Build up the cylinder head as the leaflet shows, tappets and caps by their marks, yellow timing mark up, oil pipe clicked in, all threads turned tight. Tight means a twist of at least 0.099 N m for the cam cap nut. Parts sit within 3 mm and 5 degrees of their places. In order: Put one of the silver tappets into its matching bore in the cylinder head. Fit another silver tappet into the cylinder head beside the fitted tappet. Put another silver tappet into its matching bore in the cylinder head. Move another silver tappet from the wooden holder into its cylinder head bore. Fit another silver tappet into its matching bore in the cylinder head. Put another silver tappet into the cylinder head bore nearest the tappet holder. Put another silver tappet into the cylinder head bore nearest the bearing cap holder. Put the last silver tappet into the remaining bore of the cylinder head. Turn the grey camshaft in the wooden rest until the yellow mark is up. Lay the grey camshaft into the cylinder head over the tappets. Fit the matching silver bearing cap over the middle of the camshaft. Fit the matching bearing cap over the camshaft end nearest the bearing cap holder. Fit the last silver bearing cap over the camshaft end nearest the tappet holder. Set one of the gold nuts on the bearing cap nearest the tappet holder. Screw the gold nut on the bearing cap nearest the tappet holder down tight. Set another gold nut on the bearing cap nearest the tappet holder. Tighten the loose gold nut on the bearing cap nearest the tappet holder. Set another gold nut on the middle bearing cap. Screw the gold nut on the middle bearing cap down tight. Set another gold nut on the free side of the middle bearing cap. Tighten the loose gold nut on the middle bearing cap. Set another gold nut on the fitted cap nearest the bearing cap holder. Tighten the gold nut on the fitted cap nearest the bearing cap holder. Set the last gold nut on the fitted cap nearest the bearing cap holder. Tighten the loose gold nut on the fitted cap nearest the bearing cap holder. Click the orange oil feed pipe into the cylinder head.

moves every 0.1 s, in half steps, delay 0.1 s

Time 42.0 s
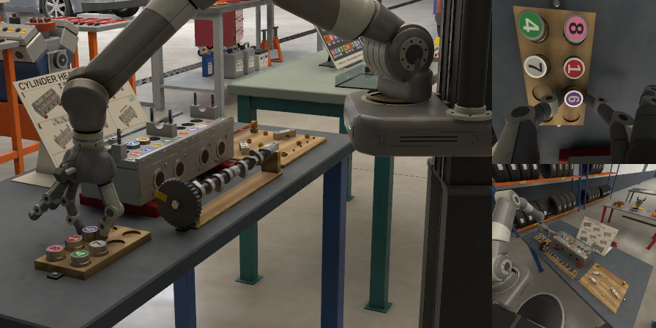C517 R417646618495600502412495546032t500471676i530622659m500526678r470625657e498517630

Rt500535483i500494505m500449469r500493506
R500486500t500534484i500494505m500451471r500492506
R502464502t500533485i500495504m500451472r500492506
R506440517i500496503r500492506
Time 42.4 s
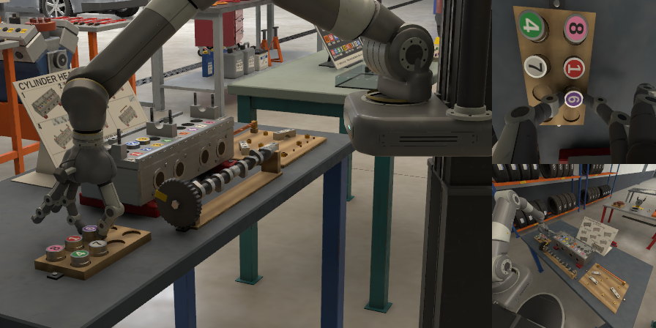C517 R417645618495600502412495546027t500473675i530614666m500523677r470617663e499516630

R512422538i500496503m500452472r500492505
R518412558t500532486r500492505
R522408571i500498501r500492505
R526408573m500452473r500492505
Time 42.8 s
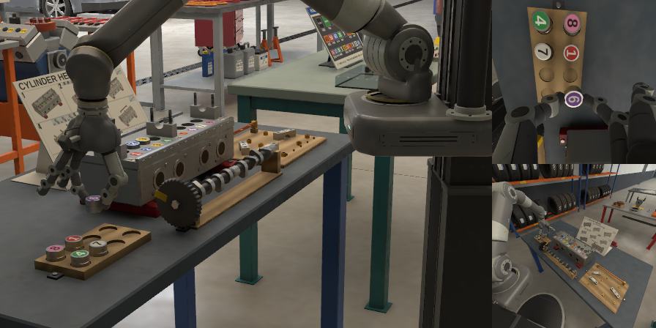C517 R420629625495600502412494546027t500473675i530609669m500523677r470607670e505505635

R524408575r500492504
R524410573i500497502r500495502
R524410575i500495503r500497501
R527420583r500497501
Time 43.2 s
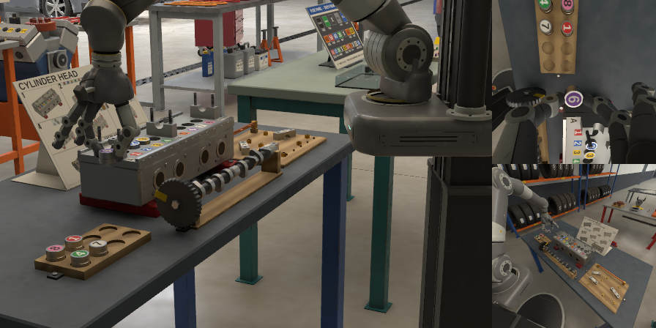C517 R425608642494600502412494546027t500473675i530608670m500523677r470598675e515491644

R532436596
R534460606
R536482611t500531486i500498501
R536494613
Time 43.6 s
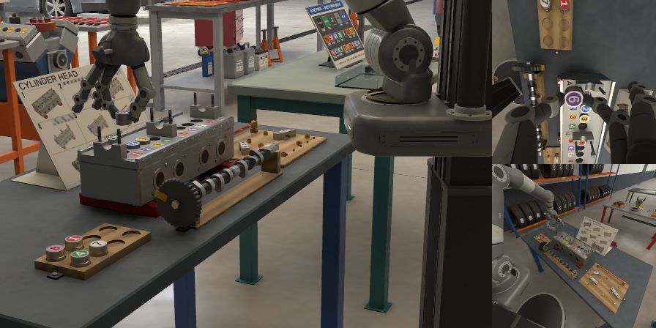C517 R432594663495600502412494546027t500473675i530603673m500523677r470595676e525483653

R536498615
R538498615
R538498613i500498501
R538498613
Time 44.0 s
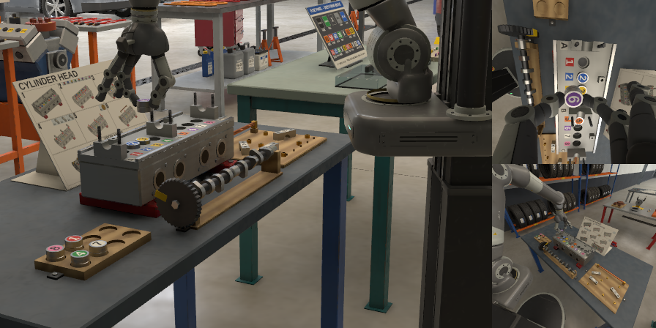C517 R441593691495600502412495546027t500473675i530602674m500523677r470595676e529480664

R536498615
R534514608502500498500
R533540600
R528560588
